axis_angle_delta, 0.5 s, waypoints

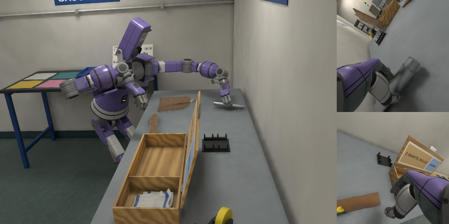R 438 -215 1044, -1 0 -100, 100 0 -1, 39, tips 15 19 124, 21 74 125, 4 74 125, -12 75 122. L 617 403 889, 29 14 -95, -43 90 0, 28, tips 16 -24 124, 22 -66 125, 5 -67 125, -12 -64 121. Base. Camera 1631 -1292 1628, -63 69 -37, 75 66 -6

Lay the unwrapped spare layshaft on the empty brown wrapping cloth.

right position: -0.1 0.0 0.0; thumb: 0.0 -0.1 -0.1; index: 0.0 0.0 0.0; middle: 0.0 0.0 0.0; ring: 0.0 0.0 0.0
left position: -4.9 -2.2 0.1; rotation: -0.03 0.01 1.00 5.5; gripper: 1.3; thumb: -0.3 -2.9 -1.0; index: -0.2 1.7 -0.6; middle: 0.0 1.0 -0.4; ring: 0.0 0.3 -0.1
base: 0.0 0.0 0.0
